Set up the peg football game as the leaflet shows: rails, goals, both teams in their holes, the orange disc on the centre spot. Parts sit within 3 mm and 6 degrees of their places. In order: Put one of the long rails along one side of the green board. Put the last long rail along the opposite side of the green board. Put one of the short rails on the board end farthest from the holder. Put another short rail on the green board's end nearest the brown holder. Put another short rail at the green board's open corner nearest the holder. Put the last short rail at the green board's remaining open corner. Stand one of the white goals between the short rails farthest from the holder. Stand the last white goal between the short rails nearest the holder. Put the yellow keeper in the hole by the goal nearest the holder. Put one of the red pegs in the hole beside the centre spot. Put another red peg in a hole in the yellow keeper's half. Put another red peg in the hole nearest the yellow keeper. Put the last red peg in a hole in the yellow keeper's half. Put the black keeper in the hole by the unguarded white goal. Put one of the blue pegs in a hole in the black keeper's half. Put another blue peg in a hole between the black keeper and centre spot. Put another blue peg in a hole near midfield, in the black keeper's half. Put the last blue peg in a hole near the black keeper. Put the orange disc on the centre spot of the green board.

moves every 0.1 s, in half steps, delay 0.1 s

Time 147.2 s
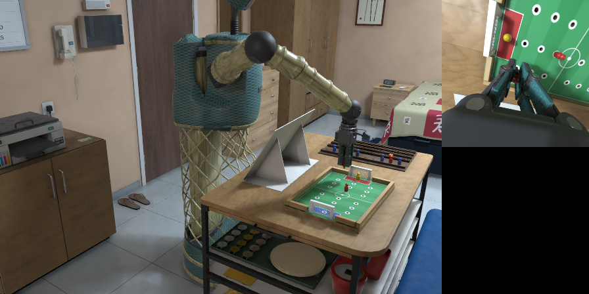C520 R627660638501600500440500420010e528537613

R462536476497502501500
R477536488
R489530496
R496520499
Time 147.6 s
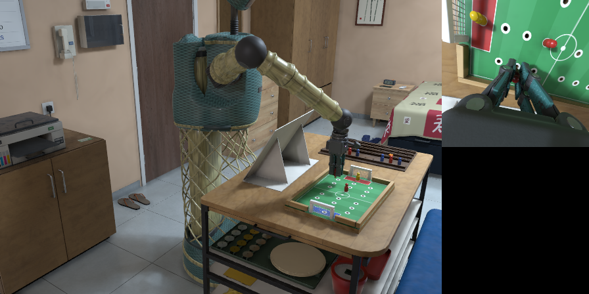C520 R620668634500600499439499420010e525540611

R500510500
hold
hold
hold
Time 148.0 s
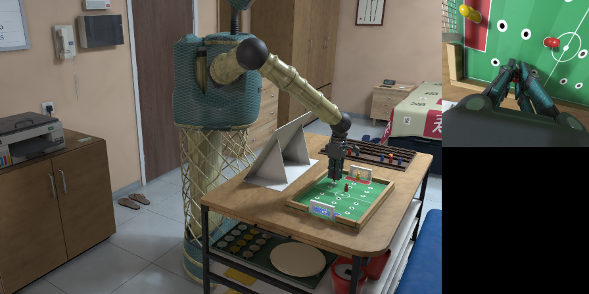C520 R619670633500600499439499420010e525541611

R499500502
R499504502
R499506502
R499506502
R500506500
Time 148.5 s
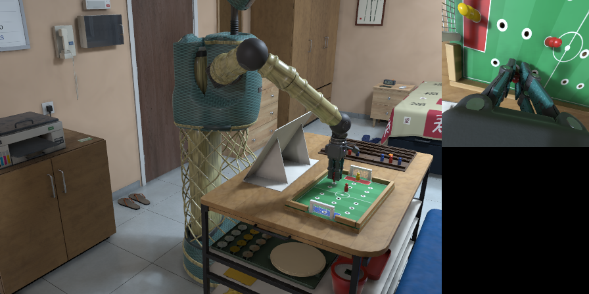C520 R619671634500600499439499420010e526541611

R500508500
R500510500
R501512503
R501510503
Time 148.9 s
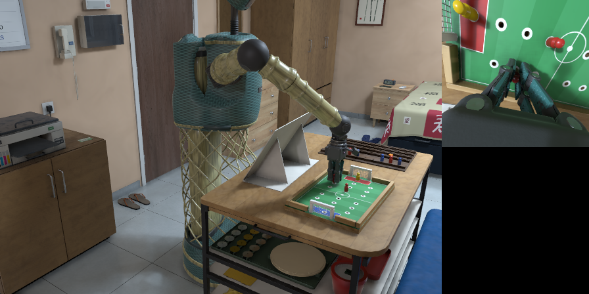C520 R619674634500600499439499420010e527542611

R499508502
R499506502
R500502500
hold
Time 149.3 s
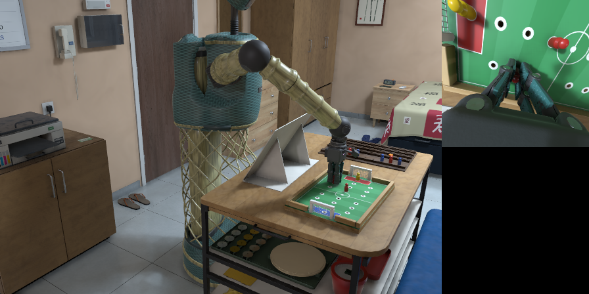C520 R619675633500600499439499420010e528542611

hold
R499500502500500500517
hold
hold
hold
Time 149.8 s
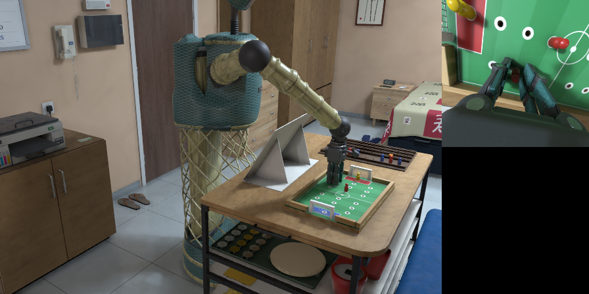C520 R619675634500600499439499420028e528543611

R501492503
R501468503
R504444508
R514432528
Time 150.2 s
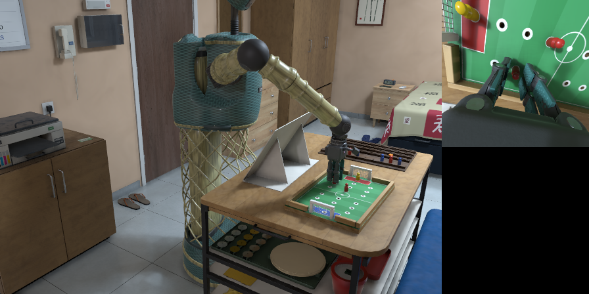C520 R620669634500600499439499420028e525540611

R526436553e513474511
R539450577e540474518
R547468592500498500500e566468529
R550482600e579472534
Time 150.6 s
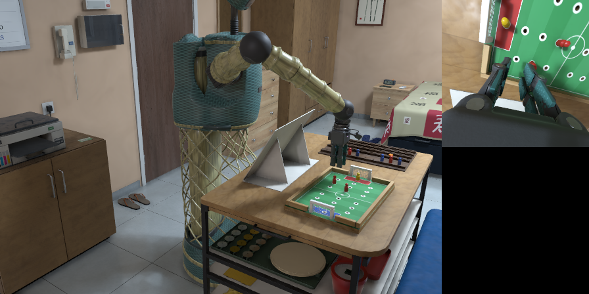C520 R627658649501600499440499420028e533533615

R550488602
R550492602502498501500
R550496600
R552500600
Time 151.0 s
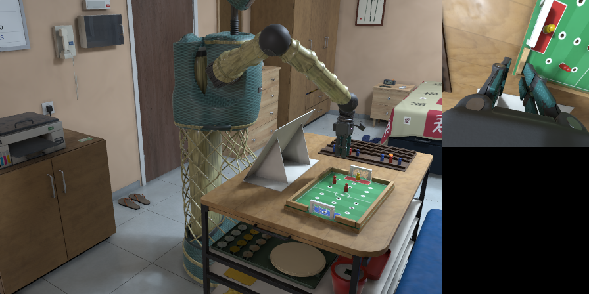C520 R638657671500600499441499420028e552529624

R552502600
R550504600
R550504600501498498500
R550504600
